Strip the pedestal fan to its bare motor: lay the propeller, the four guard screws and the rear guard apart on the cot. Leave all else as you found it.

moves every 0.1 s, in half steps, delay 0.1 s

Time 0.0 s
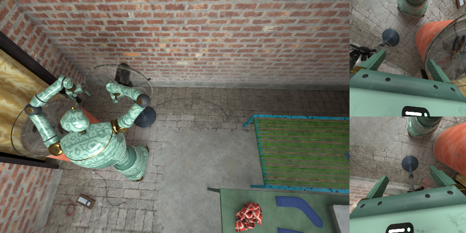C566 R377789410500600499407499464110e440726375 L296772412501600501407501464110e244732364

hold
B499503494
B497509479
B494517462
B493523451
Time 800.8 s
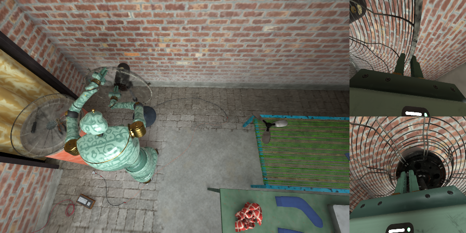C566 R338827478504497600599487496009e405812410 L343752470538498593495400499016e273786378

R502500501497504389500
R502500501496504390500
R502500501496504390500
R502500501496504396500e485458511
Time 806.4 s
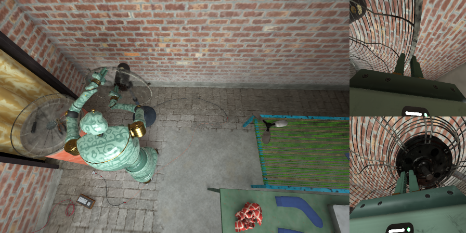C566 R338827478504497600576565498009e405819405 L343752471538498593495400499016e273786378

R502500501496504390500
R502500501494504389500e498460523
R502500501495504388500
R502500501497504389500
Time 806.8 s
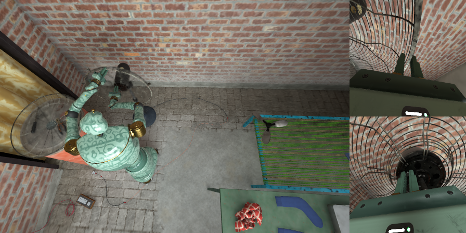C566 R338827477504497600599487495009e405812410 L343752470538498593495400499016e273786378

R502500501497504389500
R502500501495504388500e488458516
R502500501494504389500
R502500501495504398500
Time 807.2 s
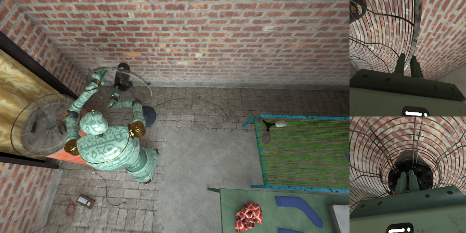C566 R338827477504497600565424495009e403806412 L343752470538498593495400499016e273786378

R502500501497502436500
R502500501499500477500
R502500501500500497500
hold
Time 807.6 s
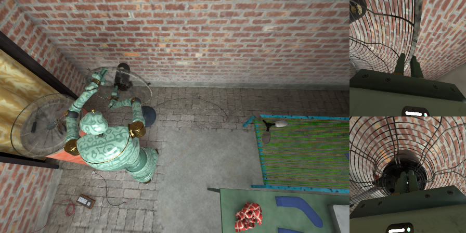C566 R338827477504497600530405496009e402801414 L343752470538498593495400499016e273786378

hold
R502500497
R502500494
R501500491
hold
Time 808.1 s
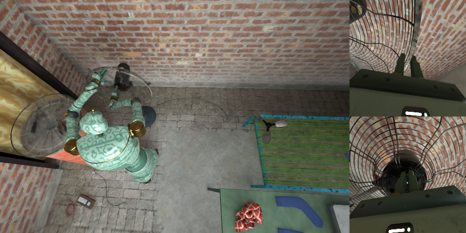C566 R338827477504497600530405496009e402801414 L343752471538498593495400500016e273786378

hold
R500500493
hold
hold
R500500493500498547510
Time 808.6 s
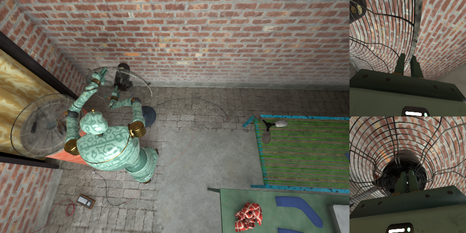C566 R338827477504497600530405496009e402801414 L343752471537498593495400500016e274786378

R500500493502496596509e509532491
R500500493504496614500
R500498497503496611500
R500498500503496611500
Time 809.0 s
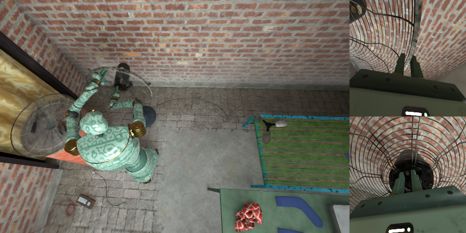C566 R338827477504498600588452495018e405809411 L343752470538498593495400499016e274786378

R500498500505498612500e505536484
R501498498505498612500
R500498497504496610500
R500498497504496610500
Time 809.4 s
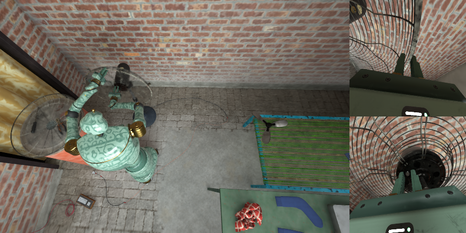C566 R338827477505498600597524496018e405815408 L343752471538498593495400499016e273786378

R498498499506496611500e498530479
R500498500506496611500
R500498497503496611500
R500500497503494611500e496528478
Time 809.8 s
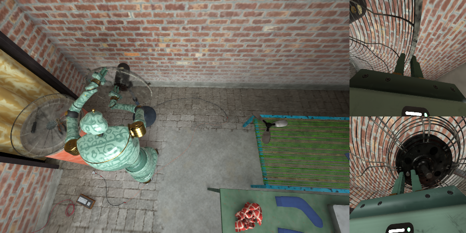C566 R338827477504498600538592500018e405824402 L343752471538498593495400499016e273786378

R498498499506496611500
R500498500504496610500
R500498497503496611500e493524475
R500498497503496611500
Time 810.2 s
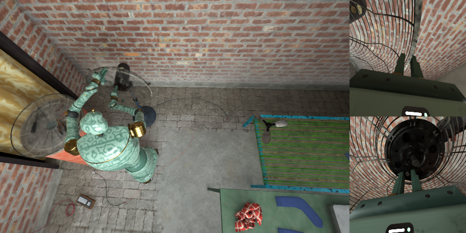C566 R338827477504498600457590504018e404829397 L343752471538498593495400499016e273786378

R500498497504496610500
R501498498504496610500
R501498498506496611500e489518477
R500498497505496612500
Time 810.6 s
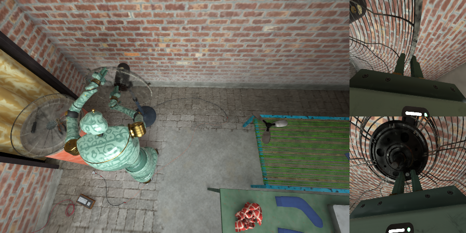C566 R338827478504498600408538505018e402833392 L343752471538498593495400499016e273786378

R500498500503496611500
R498498499503496611500e485512477
R500498497504496610500
R501498498504496610500
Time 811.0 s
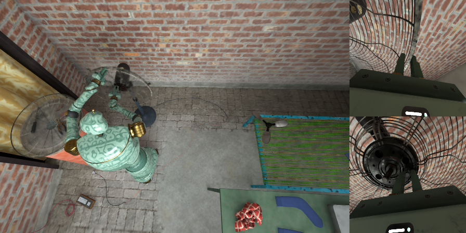C566 R338827478504498600415448502018e398837386 L343752471538498593495400499016e273786378

R501498498504496604500
R501498498503498564500
R500498497502500521500
R500500497500500503500
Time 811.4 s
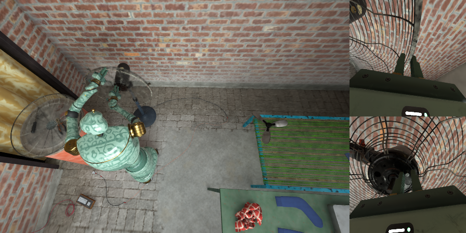C566 R338827478504497600450413500018e395839382 L343752471538498593495400499016e273786378

hold
R500498500500500493482
R500498500500502453500e511494515
R501496498498504412500
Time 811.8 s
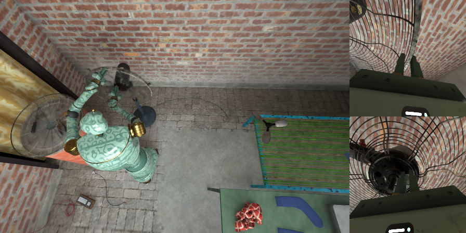C566 R338827478504497600438421501009e396838383 L343752471538498593495400499016e273786378

R501496498497504392500
R501496498497504389500e520486530
R501496498497504389500
R498496499497504389500
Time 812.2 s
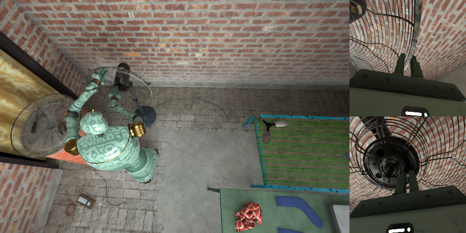C566 R338827478504498600402481504009e399837387 L343752471538498593495400499016e273786378

R498496499497504389500e514480528
R498496499497504389500
R498496499497502389500
R498496499497502389500e515476531
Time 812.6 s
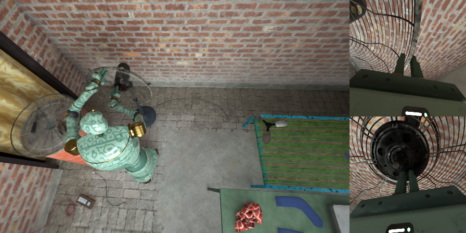C566 R338827478504498600427569504009e402832394 L343752471538498593495400499016e273786378

R498498499497504389500
R498498499497504389500
R498498499497502389500e510470527
R498498499497502389500
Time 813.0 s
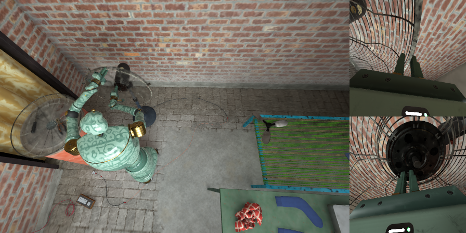C566 R338827478505498600492600503009e404828398 L343752471538498593495400499016e273786378

R498500499496504390500
R498500499496504390500e503468527
R498500499497502389500
R500500500495502388500
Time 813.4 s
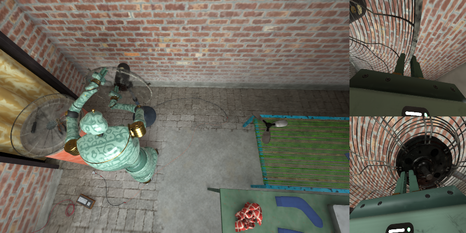C566 R338827477505497600568573499009e405822404 L343752470538498593495400499016e273786378

R500500500495504388500
R500502500497504389500e495462521
R500500500497504389500
R500500500494504389500
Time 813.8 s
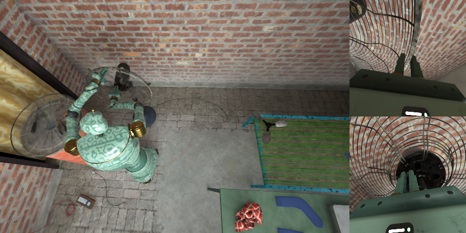C566 R338827477504497600599487496009e405812410 L343752470538498593495400499016e273786378

R500500500494506389500
R500500500496504390500e488460516
R502500501496504390500
R502500501495504398500
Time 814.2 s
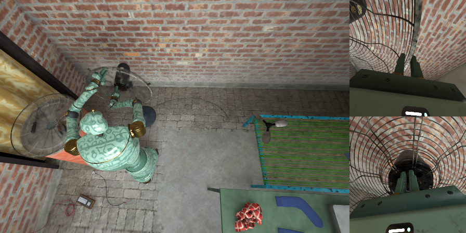C566 R338827477504497600557418495009e403804413 L343752470538498593495400499016e273786378

R502500501497504436500
R502500501499502477500
hold
hold
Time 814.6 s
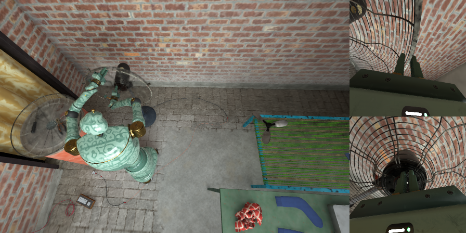C566 R338827477504497600530405495009e402801413 L343752470538498593495400499016e273786378

R501500496
R501500491
hold
hold
hold
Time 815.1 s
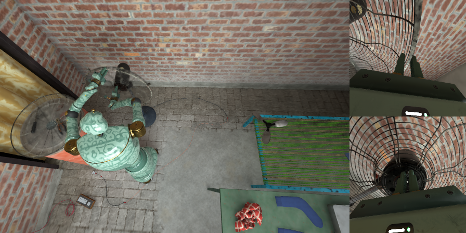C566 R338827476505497600530405496009e402802413 L343752471538498593495400500016e273786378

hold
R498498489
R500498480
R500498470
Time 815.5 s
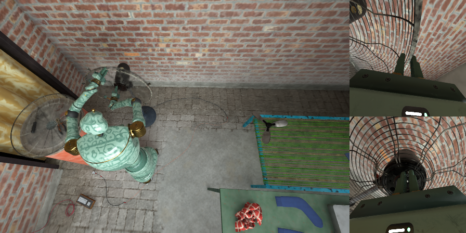C566 R338827475504497600531405496009e403803413 L343752471538498593495400500016e273786378

R498500462
R498500452e504514495
R500500443
R501502424
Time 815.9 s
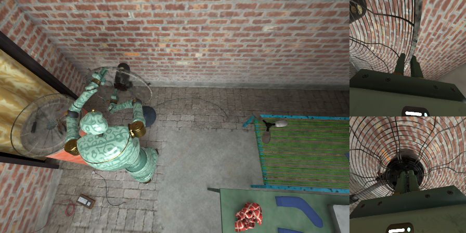C566 R337828465504497600531405496009e404806412 L343752471538498593495400500016e273786378

R506508413500502503500
R530526425495506511500
R556546447490508520500
R573560464488510526500
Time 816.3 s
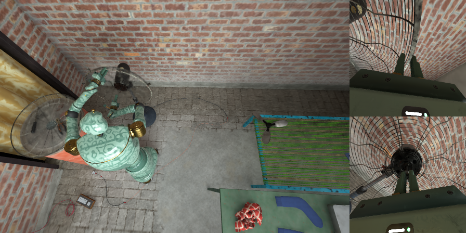C566 R343833450507502600538407500009e410819407 L343752471538498593495400500016e273786378

R580566472487512528500
R582568473488512526500
R582568473487512528500
R582568473486512527500e567528469
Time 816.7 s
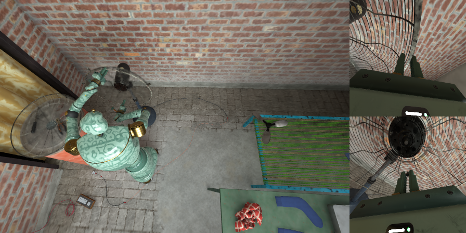C566 R361848444513514598556418504009e424829400 L343752471538498593495400500016e273786378

R580568472486512527500
R580568472486510527500
R580566472486510527500
R580566472486512527500
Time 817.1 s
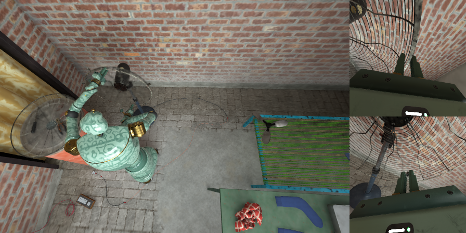C566 R376861439516526595571430507009e436832395 L343752471538498593495400500016e273786378

R579568473486512527500
R579568473486510527500
R577566472486510527500
R578566470486510527500e559478484
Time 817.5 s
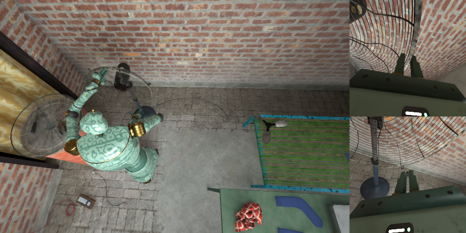C566 R395878432517541590585449507009e454831387 L343752471538498593495400500016e273786378

R578568470486510527500e555474486
R579566473486510527500
R577566472486512527500
R577566469486510527500
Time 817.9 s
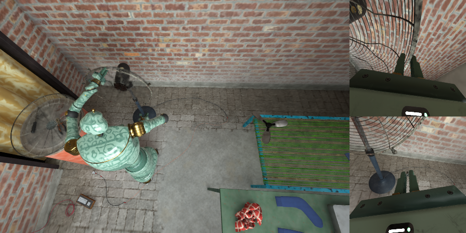C566 R412893426515553584595468503009e466826383 L343752471538498593495400500016e273786378

R577566469486510527500
R577566472484510525500
R576566471484510525500
R577566469484510528500
